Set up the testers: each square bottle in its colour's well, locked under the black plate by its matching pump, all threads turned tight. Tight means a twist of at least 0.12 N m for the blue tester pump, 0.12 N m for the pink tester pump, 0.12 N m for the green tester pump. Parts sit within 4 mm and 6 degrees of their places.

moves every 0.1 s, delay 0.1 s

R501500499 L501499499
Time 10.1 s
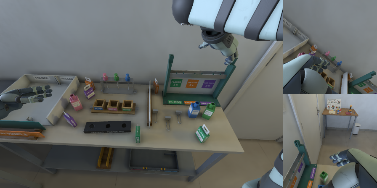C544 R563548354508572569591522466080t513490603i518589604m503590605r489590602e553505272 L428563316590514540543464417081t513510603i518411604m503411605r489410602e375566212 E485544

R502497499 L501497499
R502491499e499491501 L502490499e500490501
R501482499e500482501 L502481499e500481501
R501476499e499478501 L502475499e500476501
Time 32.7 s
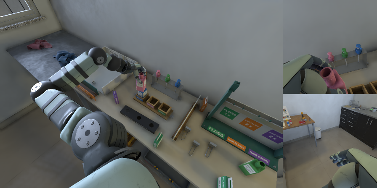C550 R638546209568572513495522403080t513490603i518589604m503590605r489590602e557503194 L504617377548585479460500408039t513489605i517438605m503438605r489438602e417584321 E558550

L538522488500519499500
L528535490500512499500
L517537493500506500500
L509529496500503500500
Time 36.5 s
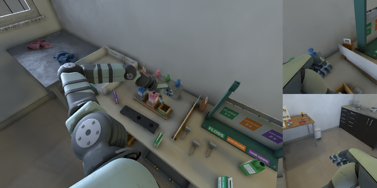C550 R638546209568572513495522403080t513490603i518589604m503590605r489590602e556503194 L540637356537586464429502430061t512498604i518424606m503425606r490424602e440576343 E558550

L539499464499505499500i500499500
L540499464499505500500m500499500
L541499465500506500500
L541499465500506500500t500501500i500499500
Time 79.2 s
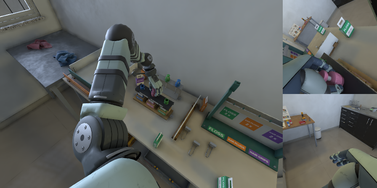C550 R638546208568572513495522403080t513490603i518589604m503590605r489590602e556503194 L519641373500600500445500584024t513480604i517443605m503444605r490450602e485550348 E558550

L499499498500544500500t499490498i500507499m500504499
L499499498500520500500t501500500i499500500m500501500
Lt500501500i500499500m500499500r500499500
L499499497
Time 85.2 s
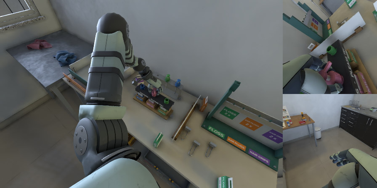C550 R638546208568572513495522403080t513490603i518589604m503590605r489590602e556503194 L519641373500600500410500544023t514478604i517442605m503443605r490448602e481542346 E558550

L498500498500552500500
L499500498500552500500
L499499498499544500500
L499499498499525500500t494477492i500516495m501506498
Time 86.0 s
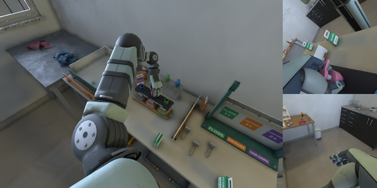C550 R638546208568572513495522403080t513490603i518589604m503590605r489590602e556503194 L518642373500600500469500595022t520477604i516441606m502445605r490448602e489555349 E558550

Lt489481493i501514496m501505498
L499499498500499500500t495492498i501506499m501502499
L499499498500496500500t501500500i499500500m500499500
Lt500501500i500499500r500499500
Lm500499500r500498500
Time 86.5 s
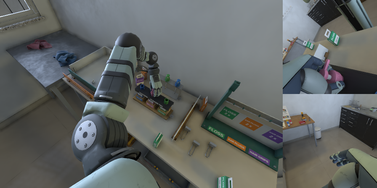C550 R638546208568572513495522403080t513490603i518589604m503590605r489590602e556503194 L518642373500600500465500594024t521479604i516440606m502443605r490448602e488555349 E558550

Lt499501500i500499500m500499500
Li500499500m500499500r500498500
L500491498t499505500i500495500m500495500r500494500
L500481498501499500500t496503500i501499500m501497500r500495500
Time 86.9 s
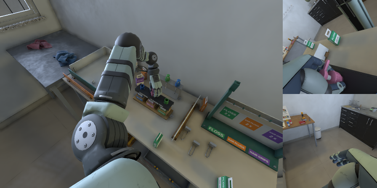C550 R638546208568572513495522403080t513490603i518589604m503590605r489590602e556503194 L518641373500600500465500594029t520480604i516438606m502441605r490445603e488554349 E558550

L501468500501496500500t496505500i501497500m501495500r500492500
L502460502500491500500t495502500i501500500m501499500
L506469506500479500500t496504500i500496499m500496500r500493500
L510485511500465501500t497501500i500499499m500499500r500498500
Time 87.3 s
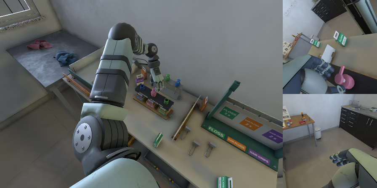C550 R638546208568572513495522403080t513490603i518589604m503590605r489590602e556503194 L519628374500600500455500590035t516484604i517436606m503437605r490437603e485547347 E558550

L513496514500458501500t498504500i500496500m500496500r500496500
L514500515500457500500t499501500i500499500m500499500r500499500e487487495
L514500515500456500500t499504500i500496500m500496500r500496500
L514499515501456500500t499501500i501500500m500499500r500499500
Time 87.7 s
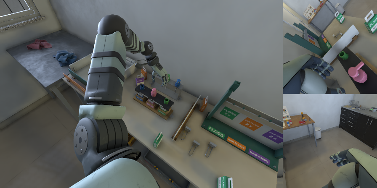C550 R638546208568572513495522403080t513490603i518589604m503590605r489590602e556503194 L526627382500600499408500540042t513487604i517432605m503434605r490433603e478539344 E558550

L513499515501457500500t499504500i500498500m500497500r500497500
L513499515501457500500i500499500
L514500515501456500500t500502500
L514500515501457501500
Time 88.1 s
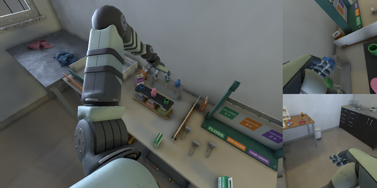C550 R638546208568572513495522403080t513490603i518589604m503590605r489590602e556503194 L532627389500600499403500476047t512491604i517431605m503431605r490431603e479533341 E558550

L514500515500457501500
L514499515500456500500
L513500515501456500500
L513500515501456500500
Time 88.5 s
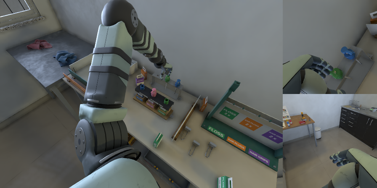C550 R638546209568572513495522403080t513490603i518589604m503590605r489590602e556503194 L537627396500600499437499422047t513491604i517431605m503431605r490431603e490530337 E558550

L513500515501456500500
L513499515501457501500
L511500512500464501500
L508500509500473500500
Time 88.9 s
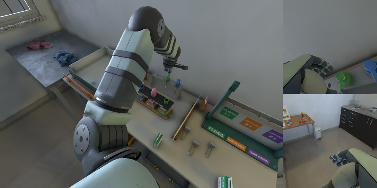C550 R638546209568572513495522403080t513490603i518589604m503590605r489590602e555503194 L543628403500600499492499400047t513491604i517431605m503431605r490431603e506535334 E558550

L503499505501484500500
L500498501501493500500
hold
L499499498
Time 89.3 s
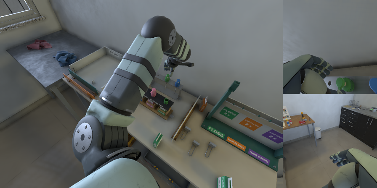C550 R638546208568572513495522403080t513490603i518589604m503590605r489590602e555503194 L544627404500600500508500400047t513491604i517431605m503431605r490431603e511538333 E558550

L500499498500501500500
hold
L499503499
L497511500
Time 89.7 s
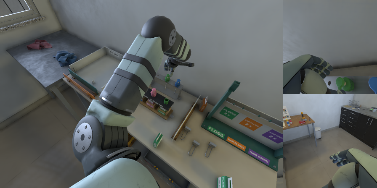C550 R638546208568572513495522403080t513490603i518589604m503590605r489590602e555503194 L544628404500600500507500400047t513491604i517431605m503431605r490431603e511538334 E558550

L497519500t500499500i500501500m500501500
L498524500
L499525499t500496500i500503500m500503500r500503500
L499522499t500495500i500505500m500505500r500505500
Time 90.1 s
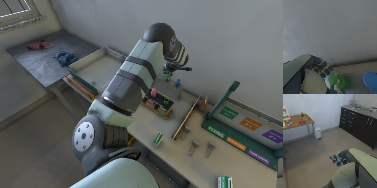C550 R638546208568572513495522403080t513490603i518589604m503590605r489590602e556503194 L544638405500600500507500400045t513489604i517432605m503432605r490431603e513544336 E558550

L499516499t500495500i500505500m500505500
L499507499t500496500i500505500m500505500r500505500
Lt500496500i500505500m500505500r500506500
Li500505500m500505500r500506500
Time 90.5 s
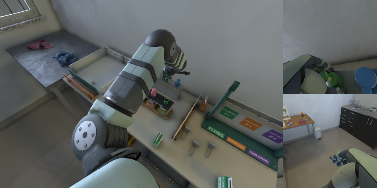C550 R638546208568572513495522403080t513490603i518589604m503590605r489590602e556503194 L543642405500600500507500400035t513485604i517437605m503437605r490437603e513547337 E558550

Lt500496500i500505500m500505500r500506500
Lt500496500i500505500m500505500r500506500
Lt500496500i500505500m500505500r500506500
Lt500501500i500506500m501500500r500506500
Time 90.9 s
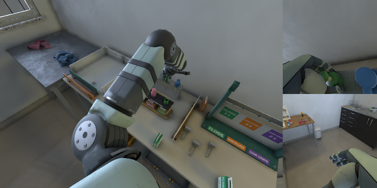C550 R638546208568572513495522403080t513490603i518589604m503590605r489590602e556503194 L543642405500600501507501400027t513482605i517441606m503443606r490445603e513547337 E558550

Lt500499500i500502500m501501500
Lt500492499i500504499m500503499r500501499
Lt501483496i500509497m500505498
L499497497t502477493i500513496m500507497
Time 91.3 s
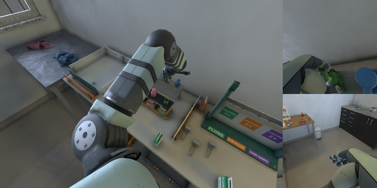C550 R638546208568572513495522403080t513490603i518589604m503590605r489590602e556503194 L544642405500600501507501400025t513480605i517442606m503443606r490448602e513547337 E558550

L499487497
L500471499t501481495m501509498r500501500
L500456499t500487497i499509498m501508498
L499449494
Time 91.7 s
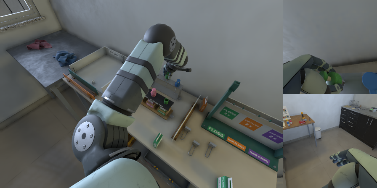C550 R638546208568572513495522403080t513490603i518589604m503590605r489590602e555503194 L543631405500600500507500400024t513479604i518443605m503443606r490449602e511540334 E558550

L497453485
L495464472t501485496m500507498
L493479458
L491489447e487473482
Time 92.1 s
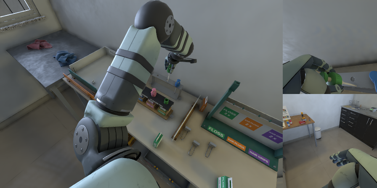C550 R638546208568572513495522403080t513490603i518589604m503590605r489590602e556503194 L542616394500600500507500400024t513480605i518443605m503443606r490449602e506526327 E558550

L490493444
L490494444t501483495i500509497m500507497
L491495445t501481494i500511497m500508497
L492495450t501479494i499512497
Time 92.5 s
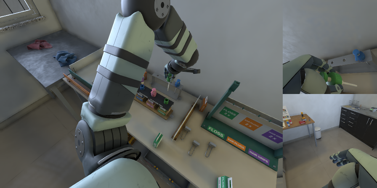C550 R638546208568572513495522403080t513490603i518589604m503590605r489590602e556503194 L539614373501600500507500400024t513480604i518444605m503443606r490449602e502518321 E558550

L493496462t501479493
L495497476t501481494i499510497m501508497
L497499489t501485496i500508498m501507498
hold
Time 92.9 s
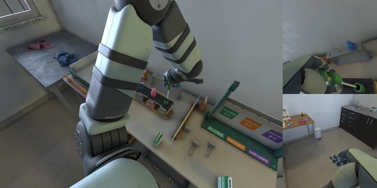C550 R638546209568572513495522403080t513490603i518589604m503590605r489590602e556503195 L536613359500600500507500400024t513479604i518443605m503443606r490449602e500512313 E558550

hold
hold
L500504500501498502500
L502510500501497502500
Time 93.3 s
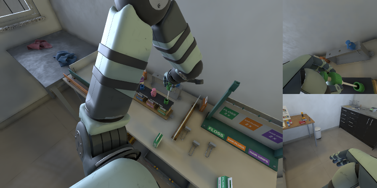C550 R638546209568572513495522403080t513490603i518589604m503590605r489590602e556503194 L537614359499600500508500400024t514479604i518443606m503443606r490449602e502513313 E558550

L502516500
L500521500500499501500
L498526500
L498528500
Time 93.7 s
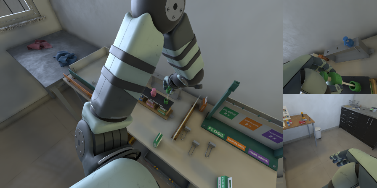C550 R638546209568572513495522403080t513490603i518589604m503590605r489590602e556503194 L537621360497600500510501401024t514479604i518443606m503443606r490449602e507516315 E558550

L499524500
L499517499
L499508499
L499502499
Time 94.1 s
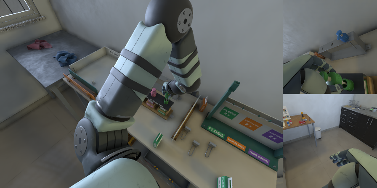C550 R638546208568572513495522403080t513490603i518589604m503590605r489590602e555503194 L537631360498600500510501401024t514479604i518443606m503443606r490449602e513523318 E558550

hold
hold
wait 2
L499500499
L499502499
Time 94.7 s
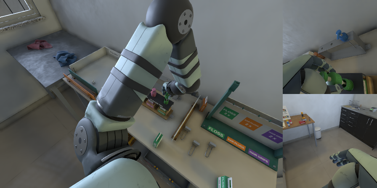C550 R638546209568572513495522403080t513490603i518589604m503590605r489590602e556503194 L537631360498600500510501401024t514479604i518443606m503443606r490449602e513523319 E558550

L499504498500500501500
L499505499
L499505499
L499505499
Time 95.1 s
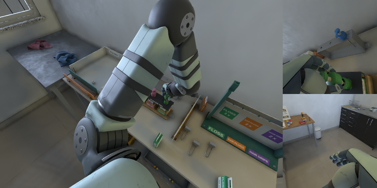C550 R638546209568572513495522403080t513490603i518589604m503590605r489590602e556503194 L537633360497600500510501401024t514479604i518443606m503443606r490449602e515525319 E558550

L499505499
L499504499
L499504499
L500505499
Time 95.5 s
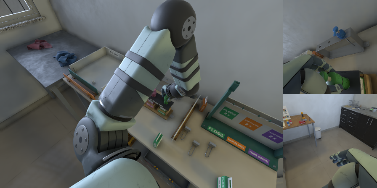C550 R638546209568572513495522403080t513490603i518589604m503590605r489590602e556503194 L537636359497600500510501401024t514479604i518443606m503443606r490449602e516526320 E558550

L500505500
L499504500t500486497m501508497
L499504499
L499505499
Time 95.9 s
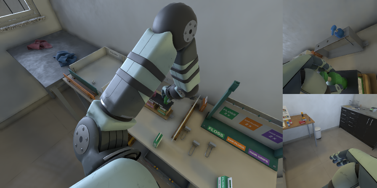C550 R638546209568572513495522403080t513490603i518589604m503590605r489590602e556503194 L537638360497600500510501401024t513480605i518444606m503443606r490449602e517528320 E558550

L499505499
L499506499t500482495i499509498
L499499500t501480494i499509497
L499499499t501478493i499510497
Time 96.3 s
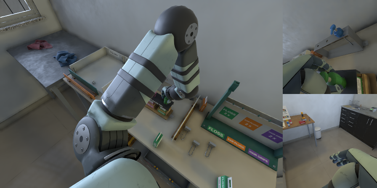C550 R638546209568572513495522403080t513490603i518589604m503590605r489590602e556503195 L537639360497600501510501401024t513481605i518444605m503444605r490449602e518529321 E558550

hold
Lt501480494m500508497
hold
hold
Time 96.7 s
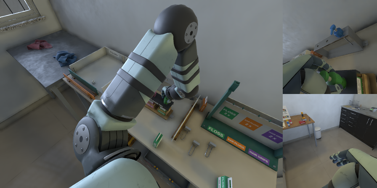C550 R638546209568572513495522403080t513490603i518589604m503590605r489590602e556503194 L537638360497600501510501401023t513480604i518444605m503443605r490449602e518529321 E558550

L498499499499500499500t501479494m501509497
L497499499499500496500
L497499498499500493500
L498501498499500494500t500485496i499507498m501507498
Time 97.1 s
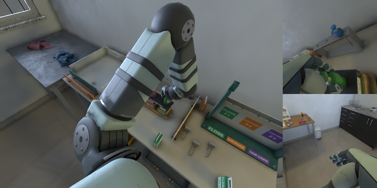C550 R638546209568572513495522403080t513490603i518589604m503590605r489590602e555503194 L536638359502600499510499401024t513480605i518444605m503443605r490449602e515528322 E558550

L499502499
L499504499i499508498
L500504499
hold
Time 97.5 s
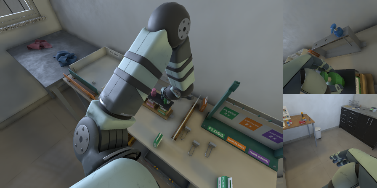C550 R638546209568572513495522403080t513490603i518589604m503590605r489590602e556503194 L536640359504600499510499400024t513480605i517443605m504443606r490449602e515528323 E558550

L499501499
Lt501483495i500510497m500508497
Lt501481495i500511497m500509497
L499501499499505500500t501479494i499512497
L500501498499521500500
L500501498499537499500e471494515
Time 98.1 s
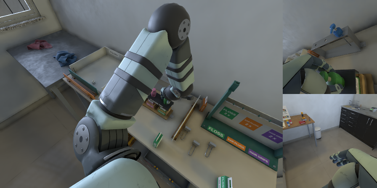C550 R638546209568572513495522403080t513490603i518589604m503590605r489590602e556503194 L536640360504600499507498400023t514479604i518443605m503443605r490449602e514529324 E558550

L499500498499543499500
L498500497500543499500
L499500497500543499500
L499500497499544500500
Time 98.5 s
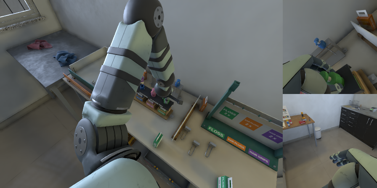C550 R638546208568572513495522403080t513490603i518589604m503590605r489590602e556503194 L537640359503600497445499416023t514479604i517443606m503443605r490449602e493527334 E558550

L500500498499546500500
L500500498500549499500
L499500498500552499500
L499500498500555499500t499480493i500512496
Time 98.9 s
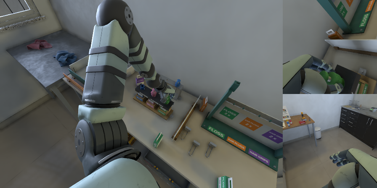C550 R638546209568572513495522403080t513490603i518589604m503590605r489590602e556503194 L537640359500600495408498461023t514479605i517443606m503443605r490449602e482530339 E558550

L499500498500555500500
L498500498500555500500
L498500498499556500500
L498500498499555500500
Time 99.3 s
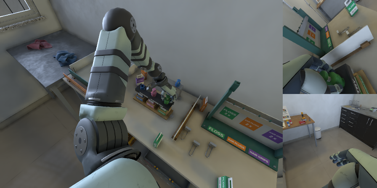C550 R638546209568572513495522403080t513490603i518589604m503590605r489590602e556503194 L536640359497600498413498549023t513479604i517444605m503443605r490449602e489539343 E558550

L498500498500555500500
L499500498500555500500
L499500498499555500500
L499500498499541500500
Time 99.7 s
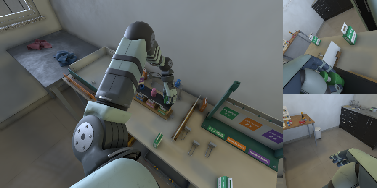C550 R638546208568572513495522403080t513490603i518589604m503590605r489590602e556503194 L535640359496600501477498597023t513479604i517444605m503443605r490449602e504548342 E558550

L499500498500519500500
hold
hold
hold
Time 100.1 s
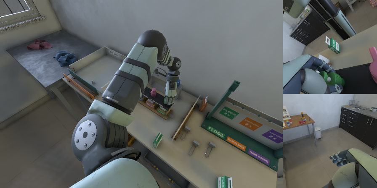C550 R638546208568572513495522403080t513490603i518589604m503590605r489590602e555503194 L535640359496600502504498600023t513479604i517444605m503443605r490449602e507549341 E558550

L500500498500498501500t500485496i500507498m501507498
L501500499500497501500t500496499i500502499m500502499
L501500499500498500500t500501500i500499500m500499500
L500499498500498500500r500499500
